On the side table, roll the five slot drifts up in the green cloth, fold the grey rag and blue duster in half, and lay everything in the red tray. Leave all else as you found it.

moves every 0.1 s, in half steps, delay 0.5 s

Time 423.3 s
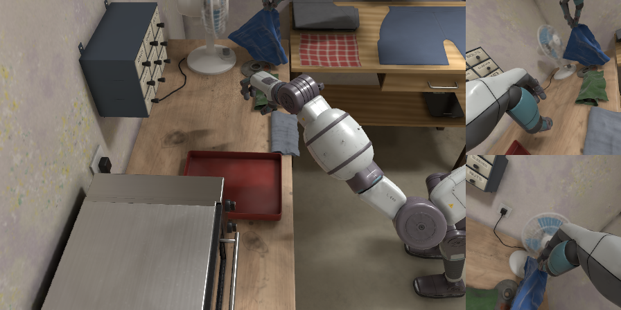C548 R522684601467594509409466524000t522551653i530563655m505560654e658682644 L509716507475592530556539427050t521477653i530407654m506407654e606725394

R474498443500488500500 L507494475504498501500
R473498445499488502500e463502477 L505494474503498503500
R473498445499488502500 L504494476503498503500
R473496445500490500500 L506492477
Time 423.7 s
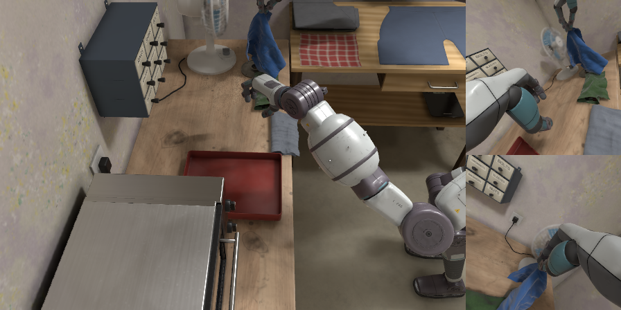C548 R517681589467594506407466516000t522551653i530563655m505560654e650683640 L510715501473591533556542429050t521477653i530407654m506407654e608726390

R473498445500490500500 L506494477503498503500
R472498443500488500500 L505494474
R474498443500488500500 L505496474504500501500
R473496447500490500500 L504492476503500503500
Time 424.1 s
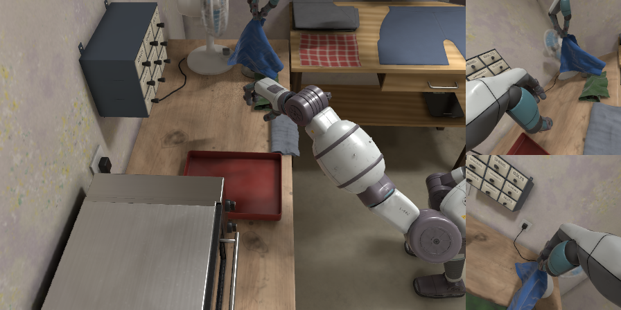C548 R511680577466594503406466508000t522551653i530563655m505560654e641684635 L511713496471589534556545430050t521477653i530407654m506407654e611727385

R476498450499490502500e469498475 L505496481
R479498457498492501500 L503494480501498502500
R484498467500492500500 L504496485502498501500
R487498472500494500500 L503498488502500501500
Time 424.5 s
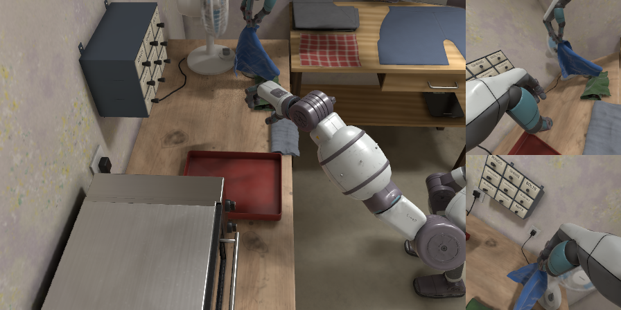C548 R505680565466594501406466500000t522551653i530563655m505560654e633686628 L512712491470588536556547432050t521477653i530407654m506407654e614727381

R489498478500496500500 L502498492502500501500
R492502485500496500500 L502498492
R496500491
hold
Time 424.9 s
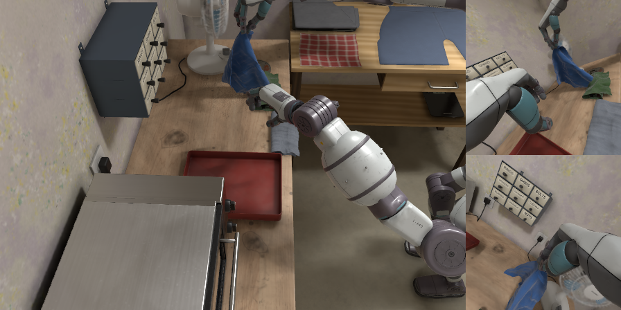C548 R501680556466594498406466494000t522551653i530563655m505559654e627685623 L513711487468587537556549433050t521477653i530407654m506407654e617728378

hold
hold
hold
hold
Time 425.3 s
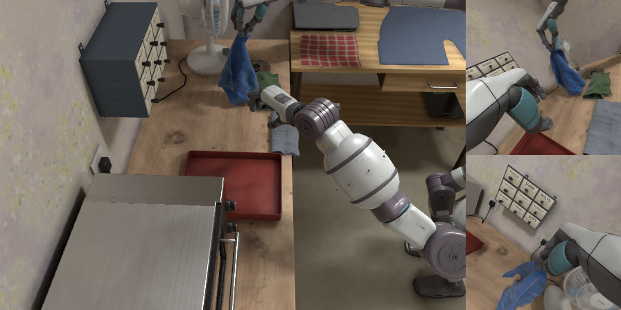C548 R499679552466594498406466491000t522551653i530563655m505559654e624686621 L513710485468587538556550434050t521477653i530407654m506407654e618728377

hold
hold
hold
hold
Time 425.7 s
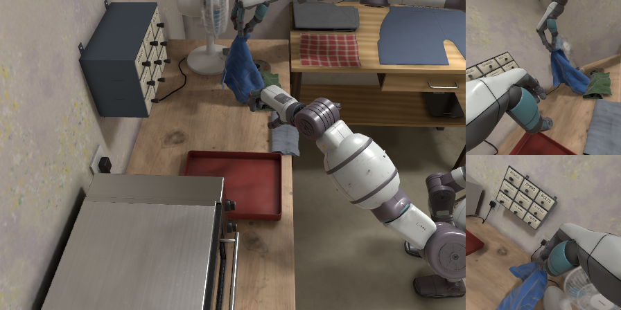C548 R499679552466594498406466491000t522551653i530563655m505559654e624686621 L513710486468587538556550434050t521477653i530407654m506407654e618728377

hold
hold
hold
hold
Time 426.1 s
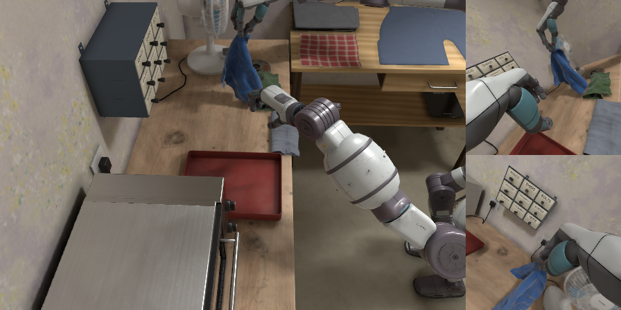C548 R499679552466594498406466491000t522551653i530563655m505559654e624686621 L513710486468587538556550434050t521477653i530407654m506407654e618728377

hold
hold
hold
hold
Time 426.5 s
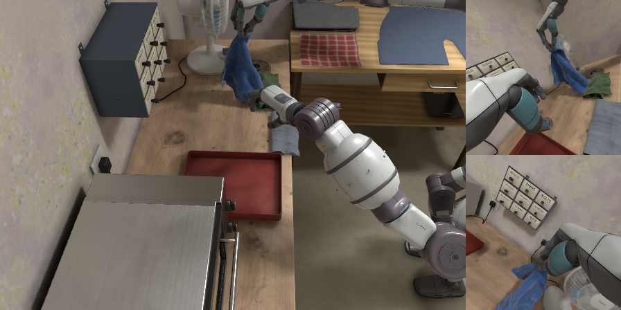C548 R499679552466594498406466491000t522551653i530563655m505559654e624686621 L513710486468587538556550434050t521477653i530407654m506407654e618728377

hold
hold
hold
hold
